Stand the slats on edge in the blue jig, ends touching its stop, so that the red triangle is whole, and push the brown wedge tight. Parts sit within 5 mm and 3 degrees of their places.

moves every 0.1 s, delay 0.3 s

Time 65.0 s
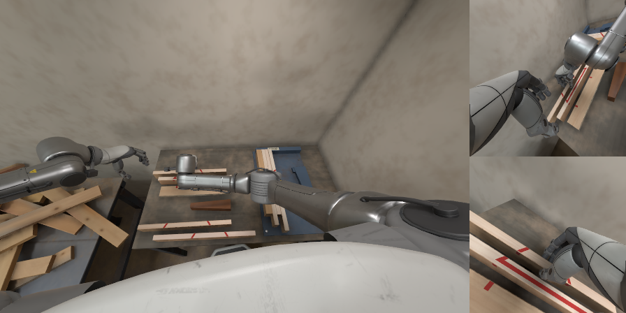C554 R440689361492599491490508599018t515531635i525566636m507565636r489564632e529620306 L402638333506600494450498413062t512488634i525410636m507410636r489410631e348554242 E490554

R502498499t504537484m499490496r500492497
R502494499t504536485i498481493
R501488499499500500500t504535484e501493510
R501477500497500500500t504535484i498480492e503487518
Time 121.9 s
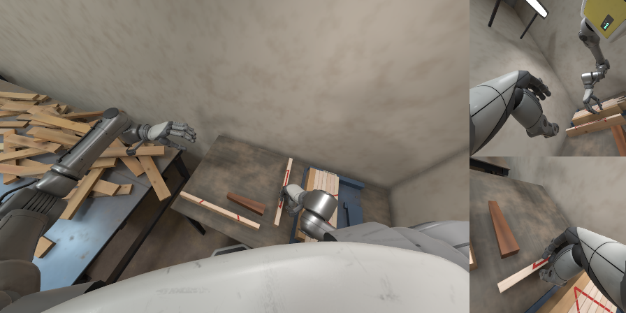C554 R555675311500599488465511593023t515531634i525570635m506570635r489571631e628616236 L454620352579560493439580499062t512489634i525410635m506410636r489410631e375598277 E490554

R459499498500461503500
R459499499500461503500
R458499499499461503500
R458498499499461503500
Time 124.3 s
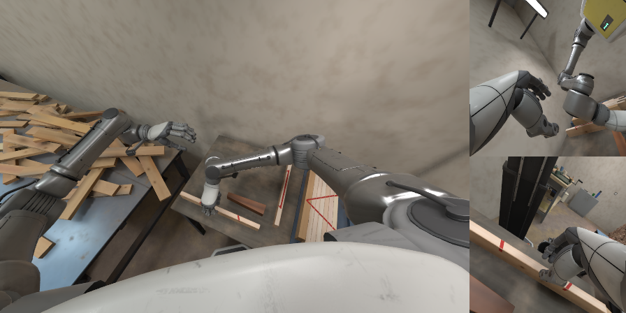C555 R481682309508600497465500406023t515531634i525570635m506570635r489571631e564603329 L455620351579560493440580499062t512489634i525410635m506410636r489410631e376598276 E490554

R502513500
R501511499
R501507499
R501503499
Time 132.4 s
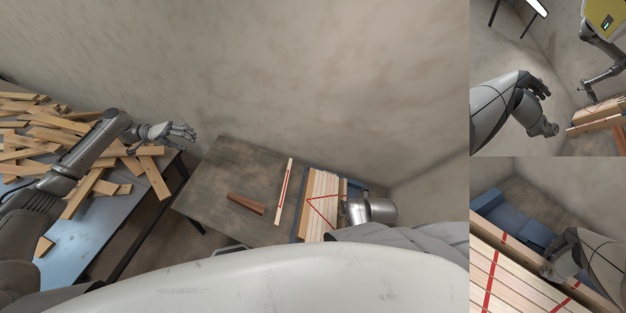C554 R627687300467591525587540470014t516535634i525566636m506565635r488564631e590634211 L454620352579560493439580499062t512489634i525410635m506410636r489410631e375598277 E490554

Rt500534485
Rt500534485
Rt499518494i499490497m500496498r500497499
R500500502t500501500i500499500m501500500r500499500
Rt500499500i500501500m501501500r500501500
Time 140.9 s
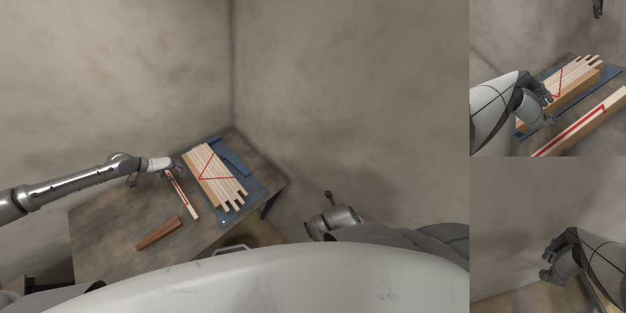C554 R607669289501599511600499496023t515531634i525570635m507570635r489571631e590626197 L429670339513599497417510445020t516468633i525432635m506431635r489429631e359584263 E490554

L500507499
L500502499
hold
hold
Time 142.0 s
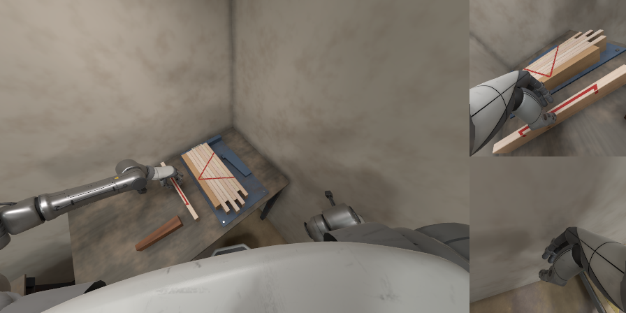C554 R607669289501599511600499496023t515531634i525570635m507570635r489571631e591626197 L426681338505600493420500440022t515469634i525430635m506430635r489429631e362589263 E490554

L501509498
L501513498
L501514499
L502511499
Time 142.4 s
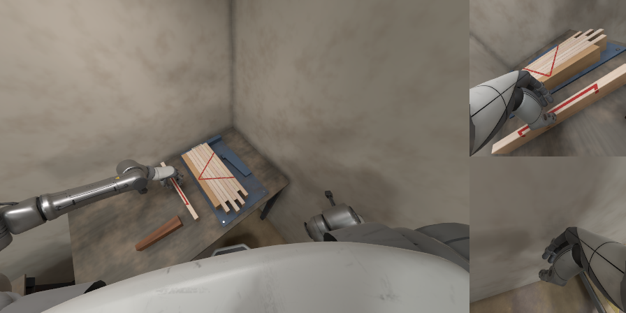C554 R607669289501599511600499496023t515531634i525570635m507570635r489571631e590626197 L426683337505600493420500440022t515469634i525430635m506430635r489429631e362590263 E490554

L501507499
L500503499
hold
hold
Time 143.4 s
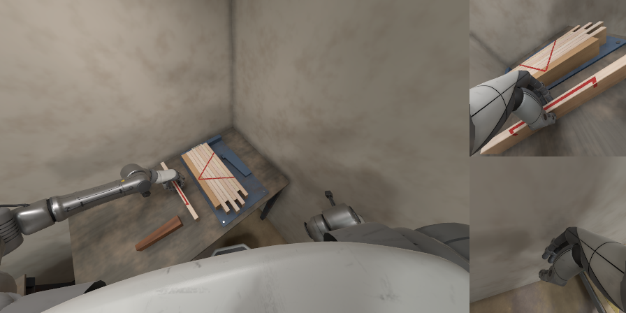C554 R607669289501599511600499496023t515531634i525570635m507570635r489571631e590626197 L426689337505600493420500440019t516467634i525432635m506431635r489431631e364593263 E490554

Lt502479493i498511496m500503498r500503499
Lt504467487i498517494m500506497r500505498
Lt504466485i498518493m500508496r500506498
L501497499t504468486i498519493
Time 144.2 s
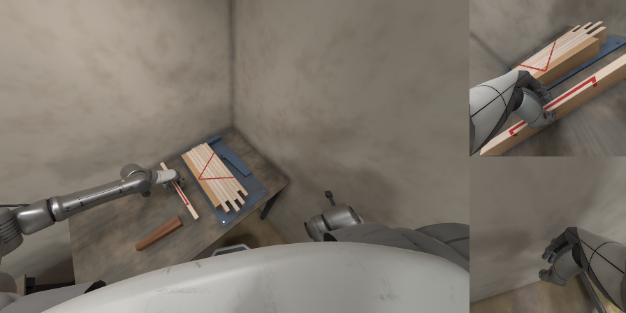C554 R607669289501599511600499496023t515531634i525570635m507570635r489571631e591626197 L427689337505600493420500440014t516464634i525434635m507434634r489435632e364593263 E490554

L505455502499500500500t503468486
L515459507499500501500t503468486
L528471515498500502500t503468486
L542484522497501503500t503468486r500507497
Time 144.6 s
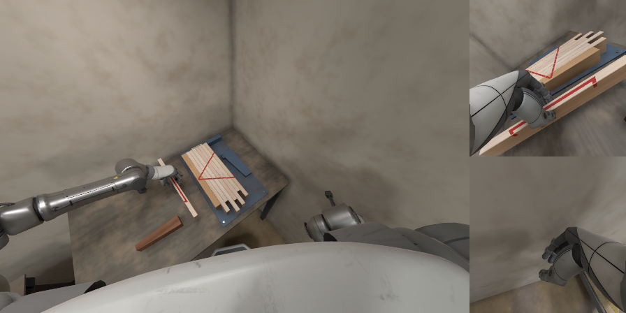C554 R607669289501599511600499496023t515531634i525570635m507570635r489571631e591626197 L427675338505600493420500440014t516465634i525434635m506434635r489435632e360585262 E490554

L551493528497501503500t503468486
L556497531497501503500t503468486
L558498531498501504500t503468486r500506498
L558498530498501504500t503468486
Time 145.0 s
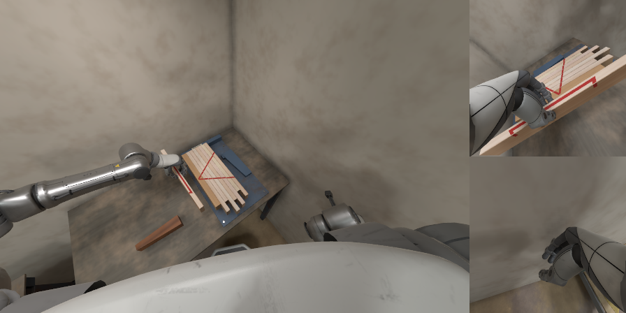C554 R607669289501599511600499496023t515531634i525570635m507570635r489571631e591626198 L441665345501599490420495440014t516465634i525434635m506434635r489435632e368588275 E490554

L557497531498501504500t503468486
L556498531498501504500t503468486e555501544
L556499530498500504500t503468486e558497540
L552500528498500504500t503468486
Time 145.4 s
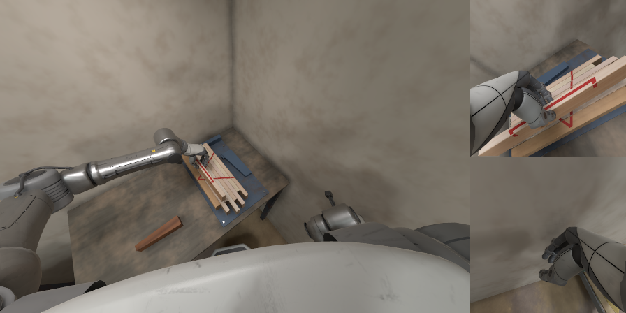C554 R607669289501599511600499496023t515531634i525570635m507570635r489571631e590626197 L465665359496599485419488442014t516465634i525434635m506434635r489435632e388593295 E490554

L543504523499501503500t503468486
L529508515t503468486
L513509507501500501500t503468486
L503506502t503468486
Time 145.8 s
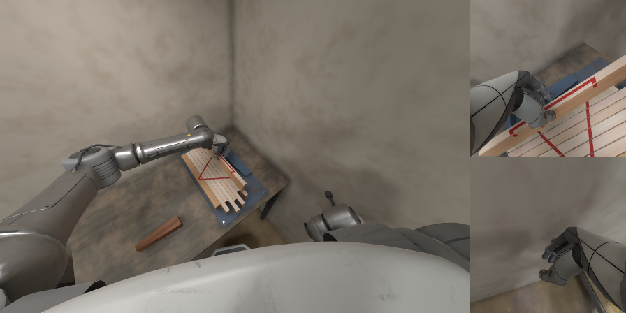C554 R607669289501599511600499496023t515531634i525570635m507570635r489571631e590626197 L488665372489597480420480444014t516465634i525434635m506434635r489435632e413592310 E490554

L499502500t503468486
Lt503468486i497520492
Lt502468486
Lt502468486
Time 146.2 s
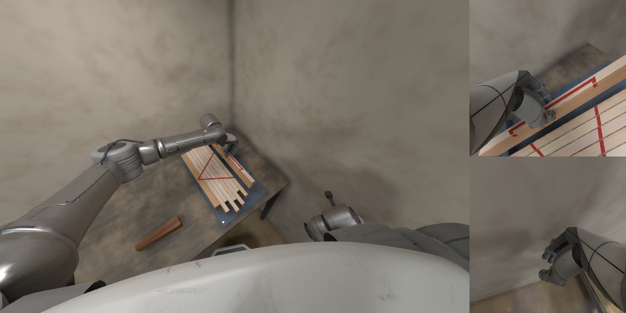C554 R607669289501599511600499496023t515531634i525570635m507570635r489571631e590626197 L494669375488597480420478444014t516465634i525434635m506434635r489435632e419593312 E490554

Lt502468486m500507497
Lt502468486
L497499498t502468486
Lt502468486
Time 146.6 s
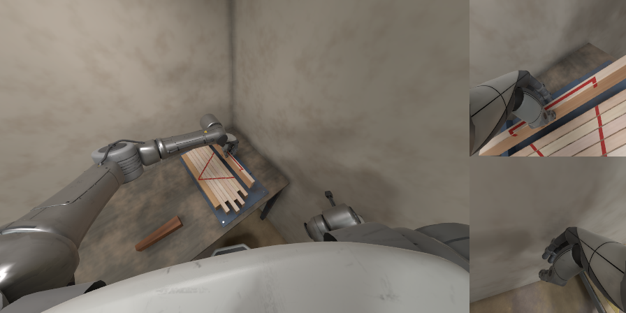C554 R607669289501599511600499496023t515531634i525570635m507570635r489571631e590626197 L494669375488597480420479444014t516465634i525435635m506434635r489435632e419593312 E490554

L499498498t502468486
Lt502468486
Lt502468486
L499500499t502468486
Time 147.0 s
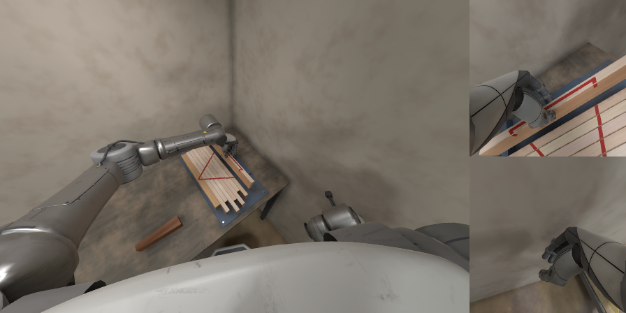C554 R607669289501599511600499496023t515531634i525570635m507570635r489571631e590626197 L494669375488597481420479444014t516465634i525435635m506434635r489435632e418593311 E490554

L499506499498500501500t502468486
L500514499496500502500t502468486m500507497
L500522500495501504500t502468486
L498528500495501506500t502468486
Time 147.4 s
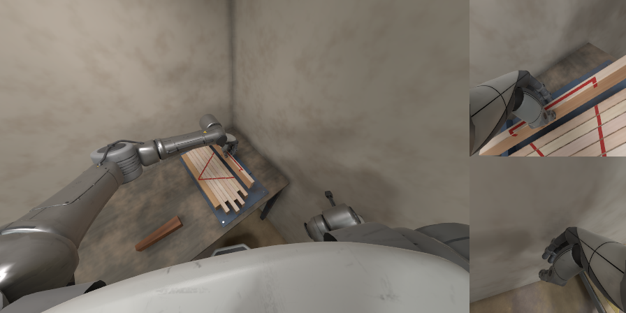C554 R607669289501599511600499496023t515531634i525570635m507570635r489571631e590626197 L493670375488597480420478444014t516465634i525435635m506434635r489435632e420594312 E490554

L496526500495500507500t502468486
L495521500496500506500t502468486r500507497
L495514502498500504500t502468486
L494509502499500503500t502468486
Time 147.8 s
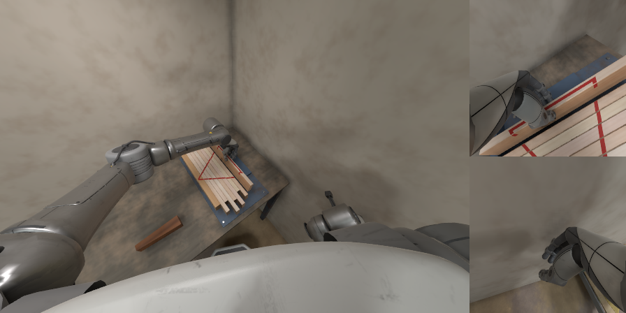C554 R607669289501599511600499496023t515531634i525570635m507570635r489571631e590626197 L493681375481594472421468447014t516465634i525435635m506434635r489435632e431596313 E490554

L494504502t502468486r500506498
L494501501500500501500t502468487
Lt502468487
Lt502468487
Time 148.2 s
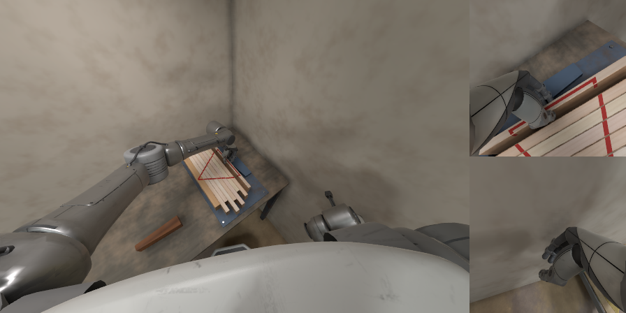C554 R607669289501599511600499496023t515531634i525570635m507570635r489571631e590626197 L491687376476592469423462448014t516465634i525435635m506434635r489435631e438596313 E490554

Lt502468486
Lt502468486
Lt501475490i497515494m500505498r500505498
Lt500491498i499505499m500502500r500502499
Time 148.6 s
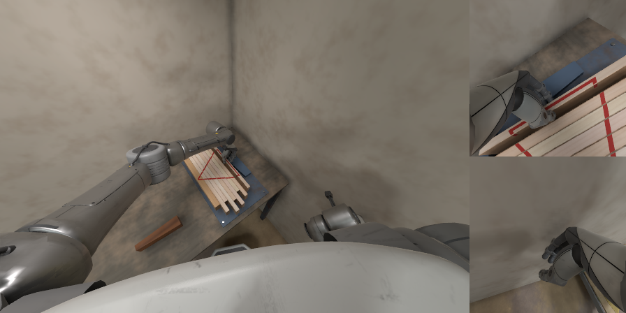C554 R607669289501599511600499496023t515531634i525570635m507570635r489571631e589626197 L490687377475592469423462448014t516465634i526435635m506434635r489435631e438596313 E490554

Lt500501500i501500500m500499500r500499500
Li501500500
Li500499500r500499500
Lt500501500m500499500r500499500
Lt499503500i499498500m500497500r500497500
Lt499504500i500498499
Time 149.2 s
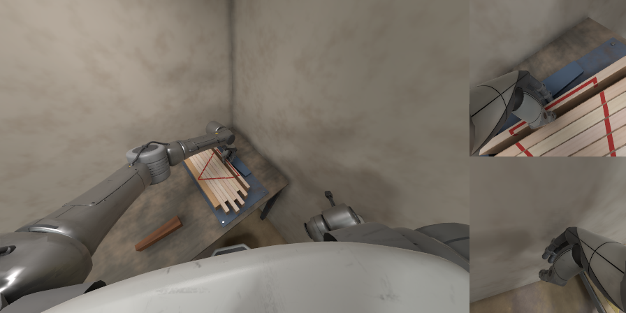C554 R607669289501599511600499496023t515531634i525570635m507570635r489571631e590626197 L490687377475592469424462448017t516466634i526432636m507432635r489434632e439596313 E490554

Lt499505500
L498498498500499501500m500501499
L498496498499498501500t499506501m500502500
L497495496499498501500t499505502i499499501m500500501r500499500
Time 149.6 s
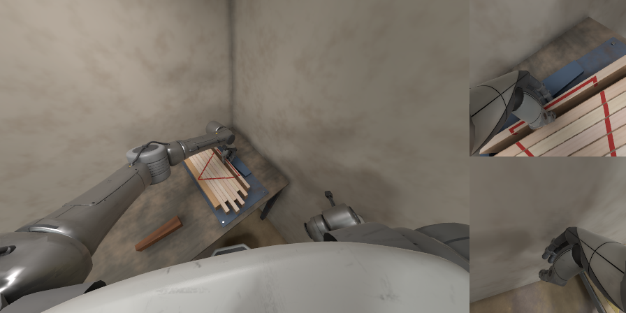C554 R607669289501599511600499496023t515531634i525570635m507570635r489571631e590626197 L490687377475592469424461448020t516466633i526430635m507430635r488431632e439596313 E490554

L496494495499498502500t500498500i499501500m500500501
L493495493499498502500t501489497i498507498m500503499r500504500
L492496492t501487496i499510497m500505497
L493497493t500493498i499505499m500504498
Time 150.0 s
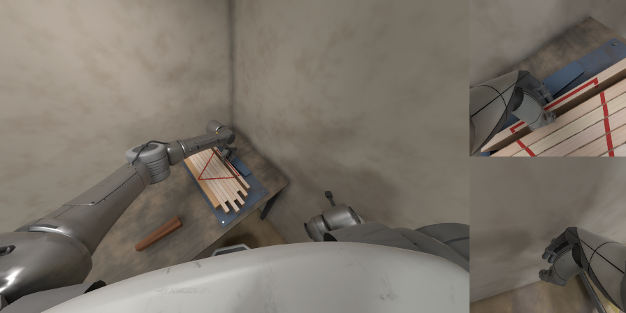C554 R607669289501599511600499496023t515531634i525570635m507570635r489571631e590626197 L489686376474591467426460447019t516465633i525429635m507430635r488430632e437596313 E490554

L495499496t499499500i500501500m500501500r500503499
L496500496t498506502i500501500m500501500
L496499496t497514504i501497501m500498501r500497499
Lt498512503i501496501
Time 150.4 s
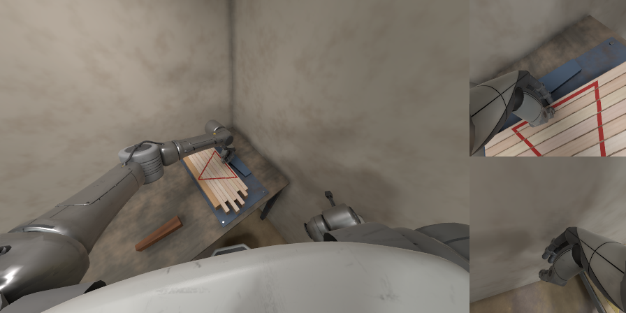C554 R607669289501599511600499496023t515531634i525570635m507570635r489571631e590626197 L487685374474590466427458446007t518456631i524433634m507431634r488432632e433596313 E490554

Lt499507501r500497499
Lt500503500i500498500m499500500r501498499
L499497499500500499500t499504500i500496500m499497500r501495499
L500492500501499497500t499507500i499492500m499493500r500492500e492496501
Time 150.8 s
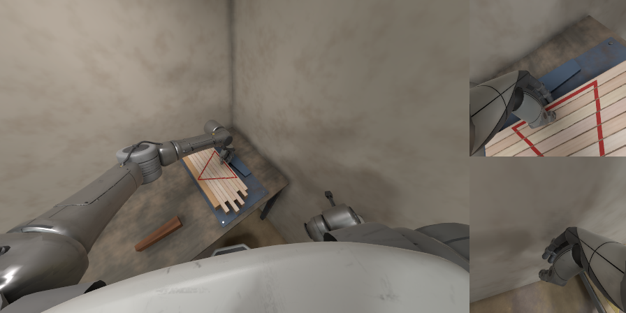C554 R607669289501599511600499496023t515531634i525570635m507570635r489571631e590626197 L487684374474590466427458446024t515468634i525428636m507428636r488428631e432596313 E490554

L499484498505498493500t498510500i499490500m500489499r500491500e472497498
L496478494509496490500t499508500i500493500m500492500r500494501
L487479483510491489500t499505500i500498500m501497500
L478484470508485490500
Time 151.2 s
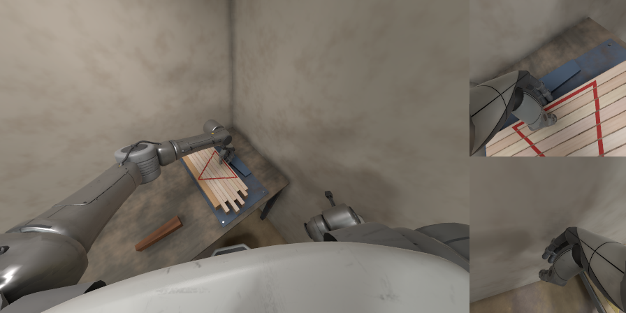C554 R607669289501599511600499496023t515531634i525570635m507570635r489571631e590626197 L487682374477592467426462445036t515474634i525422636m506422636r489421631e426595312 E490554

L470491458506480493500
L465496452504476496500
L463500449503474497500
L463501450503474498500
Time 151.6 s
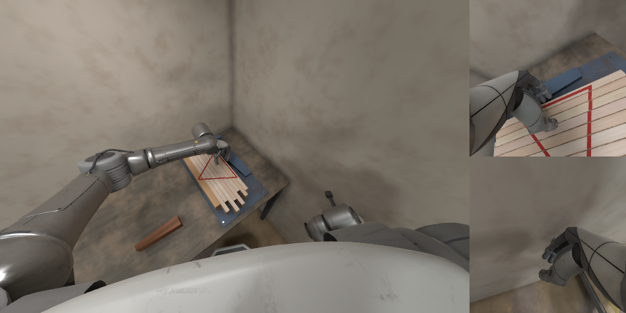C554 R607669289501599511600499496023t515531634i525570635m507570635r489571631e590626197 L481674366494597478433480429047t513480634i525418636m507417635r489417632e400601298 E490554

L463501449503475499500
L463500449502475500500
L463500449502474500500
L463501449503474500500
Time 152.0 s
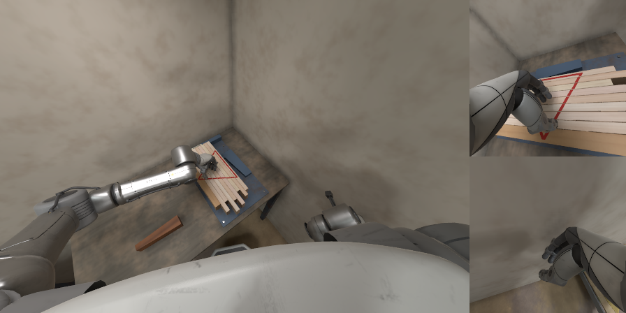C554 R607669289501599511600499496023t515531634i525570635m507570635r489571631e590626197 L466674345506599484464487408047t513481634i525418636m507417635r489417632e383612271 E490554

L464501449503474501500
L464501449503474502500e494506434
L464500450503475502500
L464501450502475502500
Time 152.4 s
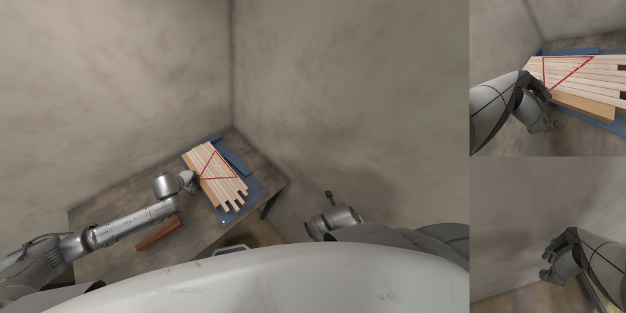C554 R607669289501599511600499496023t515531634i525570635m507570635r489571631e590626198 L450674324511599492501492400047t513481634i525418636m507417635r489417632e377619241 E490554

L465502451502475502500
L468505455502477503500e505495446
L476510465502482503500e506495461
L484515477501488502500
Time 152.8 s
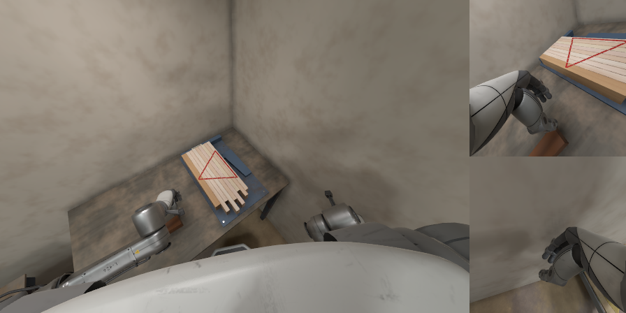C554 R607669289501599511600499496023t515531634i525570635m507570635r489571631e590626198 L435674303511599501538496408047t513481634i525418636m507417635r489417632e377618213 E490554

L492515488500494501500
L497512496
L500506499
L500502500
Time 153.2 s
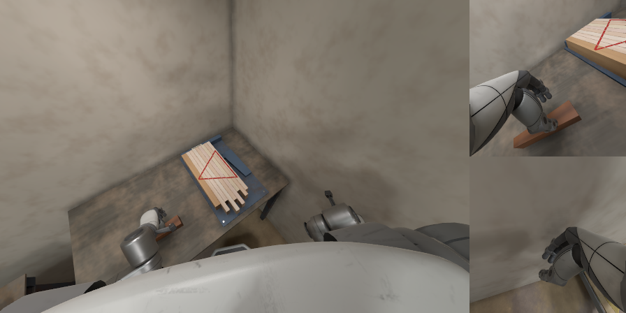C554 R607669290501599511600499496023t515531634i525570635m507570635r489571631e590626198 L425679290508600505558500419047t513481634i525418636m507417635r489417632e379617201 E490554

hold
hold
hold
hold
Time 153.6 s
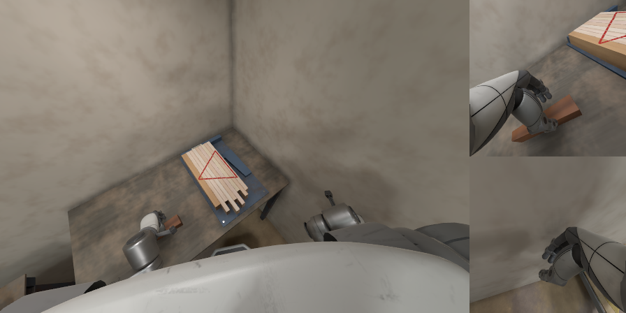C554 R607669289501599511600499496023t515531634i525570635m507570635r489571631e590626198 L425682290508600505559500419047t513481634i525418636m507417635r489417632e380617200 E490554

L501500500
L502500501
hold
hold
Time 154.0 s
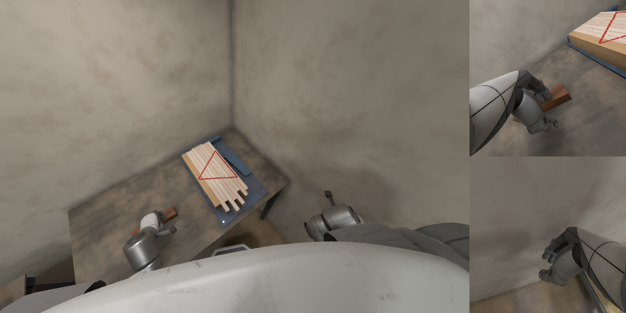C554 R607669289501599511600499496023t515531634i525570635m507570635r489571631e590626198 L425682290508600505559500419047t513481634i525418636m507417635r489417632e380617201 E490554

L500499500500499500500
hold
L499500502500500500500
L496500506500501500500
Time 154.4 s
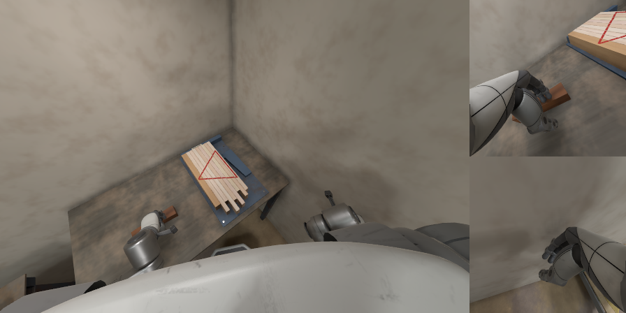C554 R607669289501599511600499496023t515531634i525570635m507570635r489571631e590626198 L425682290507600505559500419047t513481634i525418636m507417635r489417632e380618201 E490554

L492500511500502500500
L488500516500503500500
L485501519500503501500e488494515
L485501520500503501500e488494516
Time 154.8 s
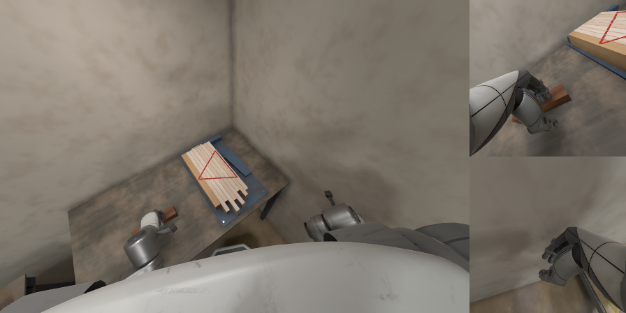C554 R607669289501599511600499496023t515531634i525570635m507570635r489571631e590626198 L424682292508600505559500419047t513481634i525418636m507417635r489417632e379617203 E490554

L488506516500502500500e493496512
L492513510e499500507
L497517505501501500500
L500518501
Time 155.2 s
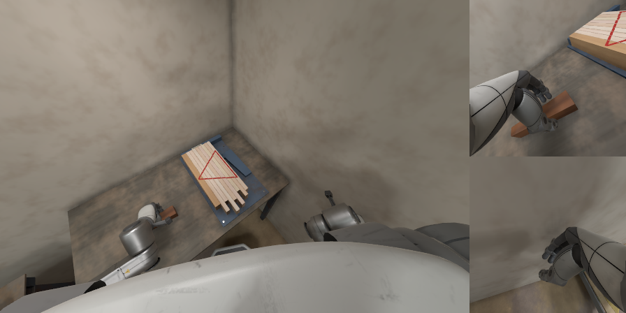C554 R607669289501599511600499496023t515531634i525570635m507570635r489571631e590626198 L417683301507600504555500416047t513481634i525418636m507417635r489417632e375615209 E490554

L500514499
L500510499
L500506500
L501502500
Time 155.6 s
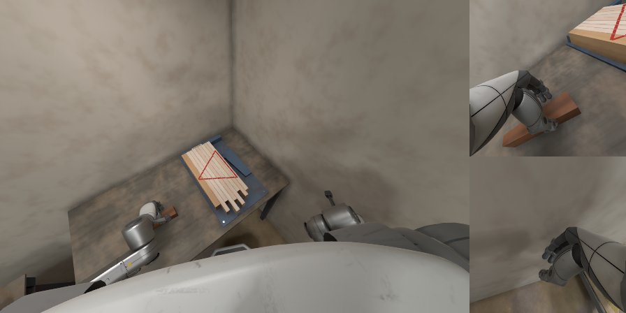C554 R607669289501599511600499496023t515531634i525570635m507570635r489571631e590626198 L416690302507600505554500416047t513481634i525418636m507417635r489417632e377617209 E490554

hold
hold
Lt501497500i500502500m500502500r500502500
Lt501494500i500506500m500505500r500505500
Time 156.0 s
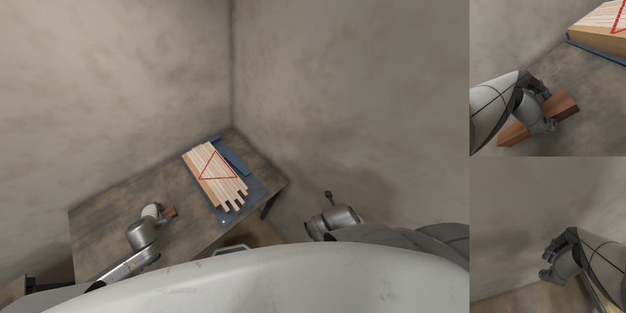C554 R607669289501599511600499496023t515531634i525570635m507570635r489571631e590626198 L416693302507600505554500416047t513481634i525418636m507417635r489417632e377618209 E490554

Lt501494500m500505500r500506500
Lt500500499i500506500m500505500r500506500
Lt500501500i500501500m500505500r500506500
Lm500506500r499506500
Lm500502500r499506500
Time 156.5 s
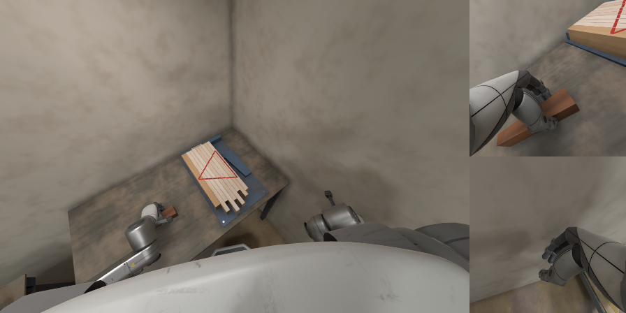C554 R607669289501599511600499496023t515531634i525570635m507570635r489571631e590626198 L416692302507600505554500416040t514478634i525422636m507422636r489423632e377618209 E490554

Lt501485498i499509498m500503499r500502499
Lt503471493i499517496m499506497r500504499
Lt504462488i498521494m499509496r500506498
Lt503464488m500510496r500506498
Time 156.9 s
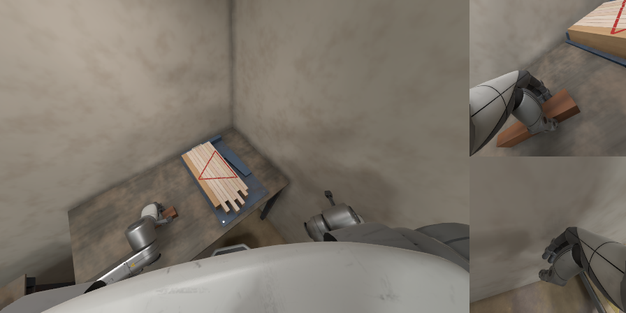C554 R607669289501599511600499496023t515531634i525570635m507570635r489571631e590626198 L416692302507600505554500416039t514480634i525424636m507425636r488428632e377618209 E490554

L500495499t504463488i498522494m500511497
L501488499t503463488
L501476500t503464487e491492503
L502465500t503463487i498522493e487488505
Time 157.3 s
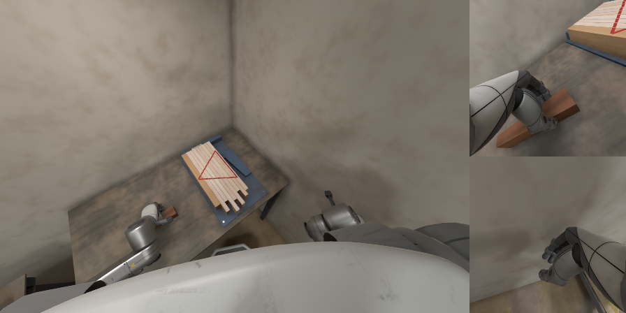C554 R607669289501599511600499496023t515531634i525570635m507570635r489571631e590626198 L416692302507600505554500416036t514477634i524425636m507426635r488428631e377618209 E490554

L504457501499502500500t503463488
L510456503499504500500t503463488
L525466507500508501500t503463488
L540479511500512501500t503463488e506512526
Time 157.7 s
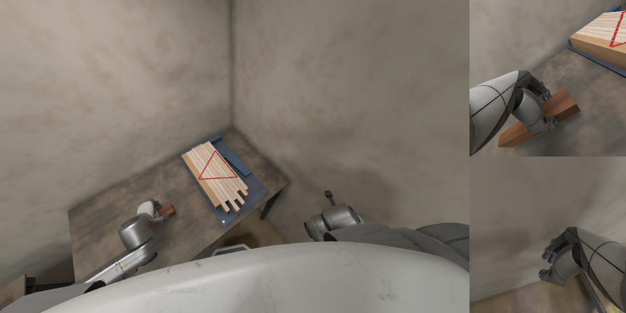C554 R607669289501599511600499496023t515531634i525570635m507570635r489571631e590626198 L417678302508600505553500415036t514478634i525425636m507426636r488428631e373613210 E490554

L552489516500516500500t503463488e513519536
L559496519499519500500t503463488e519522540
L562499519499520500500t503463488e523521542
L564499518500520499500t503463488e525519544
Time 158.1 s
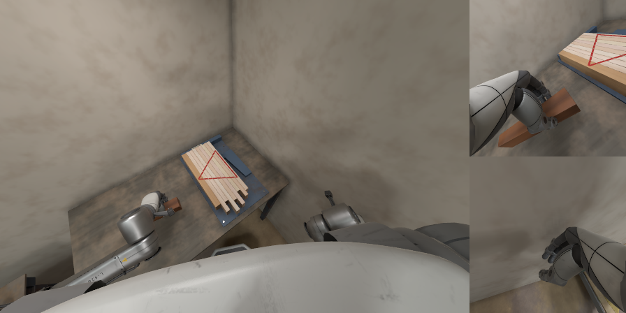C554 R607669289501599511600499496023t515531634i525570635m507570635r489571631e590626198 L433668307508600504538500408036t514478634i525425636m507426636r488428631e375617221 E490554

L563499518500519499500t503463488e526516545
L563499518500519499500t503463488m500511496e528513546
L562499518500520499500t503463488e529509547
L562499518500520499500t503463488e531506547
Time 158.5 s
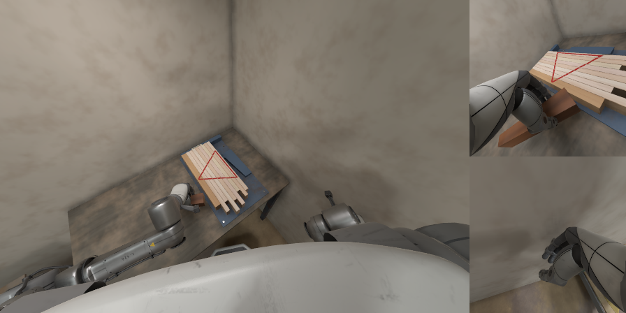C554 R607669289501599511600499496023t515531634i525570635m507570635r489571631e590626198 L460668315508600500510500400036t514478634i525425636m507426636r488428631e386626240 E490554

L563498519500520499500t503463488m499511496e533503547
L562498518500520499500t503463488e535499547
L562499518500519499500t502463488e536496546
L562499518501519499500t502463488r501505499e538493544
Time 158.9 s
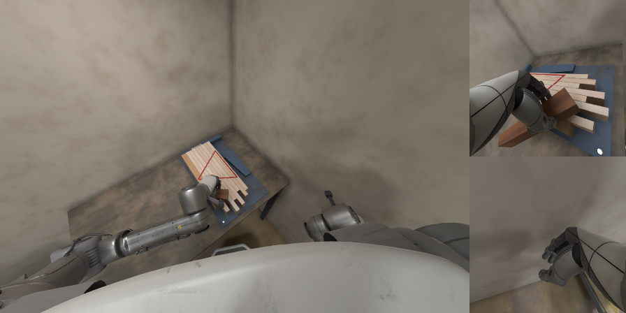C554 R607669289501599511600499496023t515531634i525570635m507570635r489571631e590626198 L487668323508600498480499402036t514478634i525425636m507426636r488428631e399629260 E490554

L562498518501520499500t502463488e541489543
L560499517500519499500t502463488e541487540
L552502515500516499500t502463488r500506498e538487532
L541506512500513499500t502463488e531490522
